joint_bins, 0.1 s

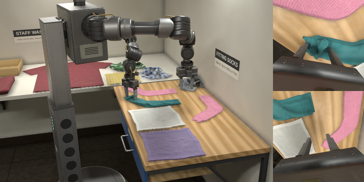R joints 91 29 -115 86 -66 3 -110, 559 -259 941, 0 0 -100, 98 -22 0, 50. L joints 71 3 -119 105 -64 -27 33, 337 45 815, 2 -3 -100, 37 -93 3, 68. Torso joints 843. Base. Camera -364 -1725 1608, 36 86 -37, 92 -40 -3

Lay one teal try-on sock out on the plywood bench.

128 128 128 128 128 128 128 117 128 128 129 127 128 130 128 130 128 128 128 128
